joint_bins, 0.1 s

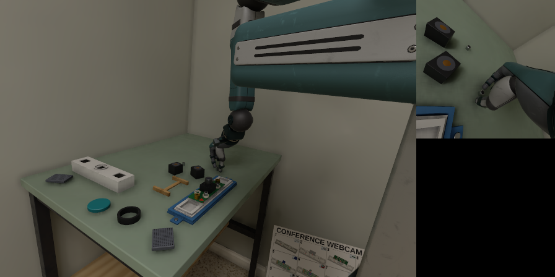R joints 12 73 115 -45 -9, 492 -83 815, -1 -10 -100, 100 -8 0, 13, tips 15 27 124, 15 67 126, 7 44 74. Torso joints 832. Base. Camera -107 387 1133, 79 -55 -26, -55 -83 8

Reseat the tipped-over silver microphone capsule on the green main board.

128 128 128 128 128 31 128 129 128 128 126 129 128 128 128 128 128 128 128
